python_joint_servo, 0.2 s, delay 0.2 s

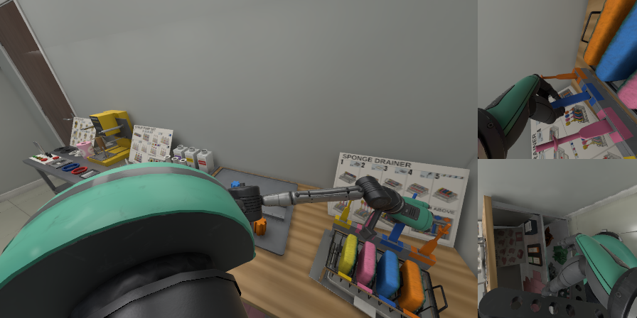R joints -50 -10 30 82 112 -61 -14, 74 -222 701, 55 83 -9, 57 -45 -69, 96, tips 15 -12 123, 21 106 124, 4 106 125, -13 107 122, -28 104 102. L joints 47 35 -45 87 43 -45 -45, 655 159 989, 65 25 -72, -39 92 -3, 5, tips 15 -33 124, 16 -61 125, 6 -45 63, -10 -42 56, -22 -42 51. Torso joints 336. Base. Head 63 28. Camera 61 81 1420, 38 79 -49, 89 -45 -4
right.servo_j([-0.870, -0.168, 0.524, 1.429, 1.947, -1.066, -0.251])
right.gripper.move(0.096)
right.move_thumb(0.015, -0.012, 0.123)
right.move_index(0.021, 0.106, 0.124)
right.move_middle(0.004, 0.106, 0.125)
right.move_ring(-0.013, 0.107, 0.122)
right.move_little(-0.028, 0.104, 0.102)
left.servo_j([0.824, 0.618, -0.785, 1.520, 0.758, -0.778, -0.783])
left.gripper.move(0.005)
left.move_thumb(0.015, -0.033, 0.124)
left.move_index(0.016, -0.061, 0.125)
left.move_middle(0.006, -0.045, 0.063)
left.move_ring(-0.010, -0.042, 0.056)
left.move_little(-0.022, -0.042, 0.051)
torso.move(0.336)
base.move(0.000, 0.000, 0.000)
head.move(1.099, 0.488)

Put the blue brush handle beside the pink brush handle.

left.servo_j([0.701, 0.638, -0.774, 1.649, 0.459, -0.683, -0.667])
left.gripper.move(0.000)
left.move_thumb(0.018, -0.056, 0.115)
left.move_index(0.020, -0.037, 0.115)
left.move_little(-0.022, -0.041, 0.052)
head.move(1.096, 0.488)
